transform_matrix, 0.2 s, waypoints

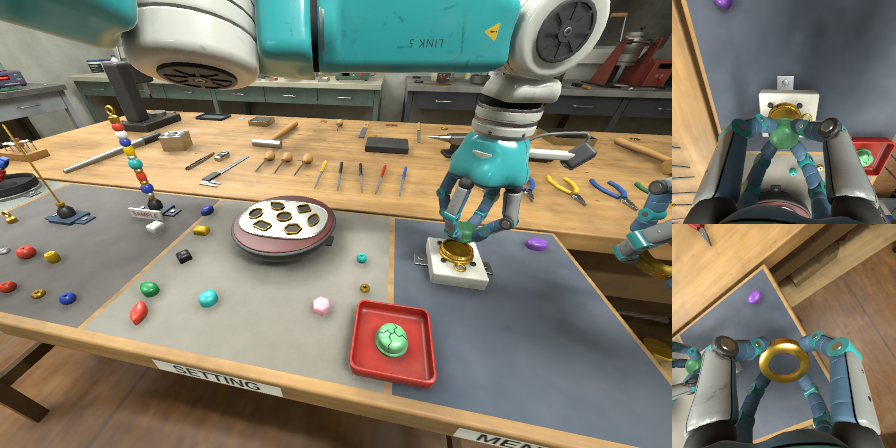R 471 -171 107, 41 11 -90, -80 -42 -42, 44, tips 0 -29 121, 29 0 121, 0 29 122, -29 0 122. L 490 3 71, 0 1 -100, -49 -87 -1, 24, tips 0 19 122, 19 0 123, 0 -19 123, -19 0 123. Base. Head 26 35. Camera 156 38 279, 73 35 -58, 44 -90 0
right matrix: 0.427 -0.804 0.413 0.471 -0.900 -0.423 0.107 -0.171 0.089 -0.417 -0.905 0.107; gripper: 0.044; thumb: 0.000 -0.029 0.121; index: 0.029 0.000 0.121; middle: 0.000 0.029 0.122; ring: -0.029 0.000 0.122
left matrix: 0.870 -0.493 0.002 0.490 -0.493 -0.870 0.006 0.003 -0.001 -0.006 -1.000 0.071; gripper: 0.024; thumb: 0.000 0.019 0.122; index: 0.019 0.000 0.123; middle: 0.000 -0.019 0.123; ring: -0.019 0.000 0.123
base: 0.000 0.000 0.000
head: 0.451 0.618

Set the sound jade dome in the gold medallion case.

right matrix: 0.427 -0.804 0.413 0.471 -0.900 -0.423 0.107 -0.171 0.089 -0.417 -0.904 0.107; gripper: 0.029; thumb: 0.000 0.002 0.104; index: -0.012 -0.004 0.093; middle: 0.002 -0.009 0.098; ring: 0.009 -0.004 0.098
left matrix: 0.870 -0.493 0.002 0.489 -0.493 -0.870 0.006 0.004 -0.001 -0.006 -1.000 0.064; gripper: 0.009; thumb: 0.000 0.007 0.117; index: 0.000 0.000 0.113; middle: 0.000 0.001 0.112; ring: 0.000 0.000 0.113
head: 0.449 0.618
